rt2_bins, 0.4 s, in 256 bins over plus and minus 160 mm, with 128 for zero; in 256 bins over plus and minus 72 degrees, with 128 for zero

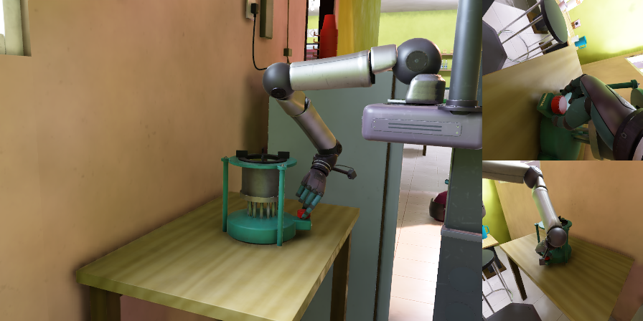R 361 -61 75, 39 23 -89, -42 91 5, 33, tips 15 14 125, 15 80 126, 7 44 74, -10 40 66, -22 39 59. Base. Camera -120 1161 470, 50 -85 -18, -86 -51 2

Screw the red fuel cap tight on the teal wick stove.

0 128 128 128 128 128 128 186 128 132 128 128 124 128 128 128 128 128 128 128 128 128 128 128 128 128
